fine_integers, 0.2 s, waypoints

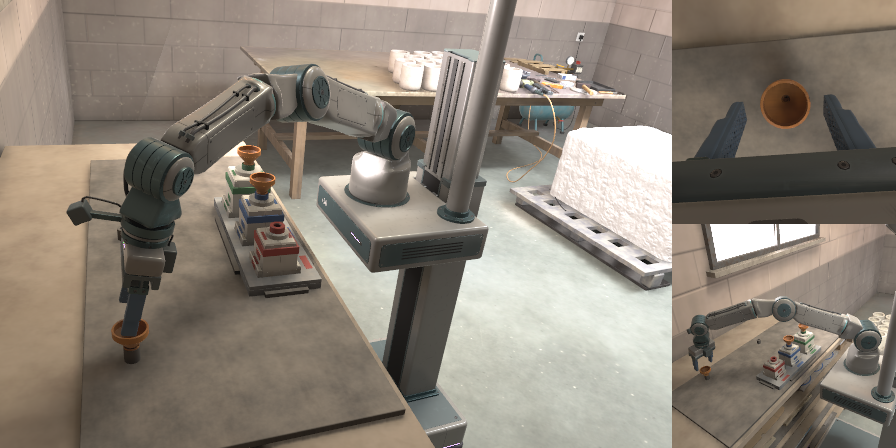R 676 418 103, 23 0 -97, -3 -100 0, 70. Base. Camera 698 1131 614, -38 -81 -45, -92 38 10
67565,41806,10307,-31196,514,-3654,7029,0,0,0

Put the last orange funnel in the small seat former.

67504,41703,9186,-31196,511,-3650,7029,3,0,-3
